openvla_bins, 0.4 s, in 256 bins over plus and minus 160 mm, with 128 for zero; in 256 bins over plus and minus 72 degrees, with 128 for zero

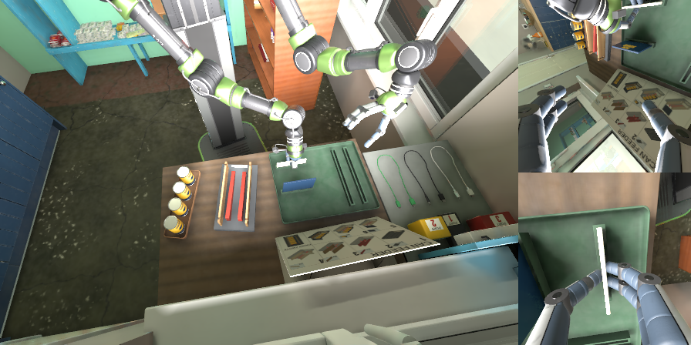R 140 -49 1001, 2 38 92, -15 -91 38, 1, tips 0 -10 145, 12 9 147, -12 9 147. L 310 -120 711, -65 69 31, 70 39 59, 109, tips 0 64 146, 12 -62 147, -12 -62 147. Base. Camera 1734, -4 -44 -90

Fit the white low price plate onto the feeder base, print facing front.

74 115 89 129 130 134 0 128 128 128 128 127 127 128 127 128 128 128 128 128 128 128 221 128 128 128 128 128 128 128 128 128 128 128 128
